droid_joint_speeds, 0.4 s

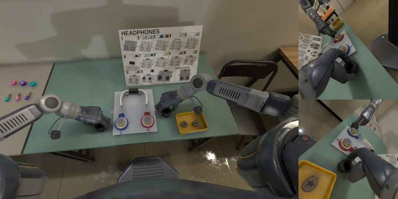R joints 59 66 -111 96 96 -51 -61, 383 -121 833, 0 0 -100, -1 100 0, 43, tips 15 18 124, 23 77 125, 6 77 125, -9 40 58, -21 40 53. L joints 78 73 -119 102 106 -51 -78, 335 216 834, 0 0 -100, 0 100 0, 43, tips 15 -17 124, 23 -75 125, 6 -76 125, -10 -40 59, -21 -40 53. Torso joints 611. Base. Head -5 60. Camera 100 -5 1455, 50 -4 -87, -9 -100 0

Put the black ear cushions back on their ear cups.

[-0.11, 0.25, 0.14, 0.30, 0.02, -0.02, 0.41, 0.72, -0.002, 0.008, -0.001, 0.001, -0.006, 0.000, 0.001, -0.005, -0.001, -0.002, 0.003, -0.004, 0.000, 0.001, -0.002, -0.11, 0.25, 0.19, 0.28, 0.08, -0.01, 0.35, 0.71, 0.000, 0.000, 0.000, 0.000, 0.000, 0.000, 0.000, 0.000, 0.000, -0.001, -0.002, -0.003, -0.001, -0.002, -0.003, -0.002, 0.000, 0.000, 0.000, 0.00, 0.00]
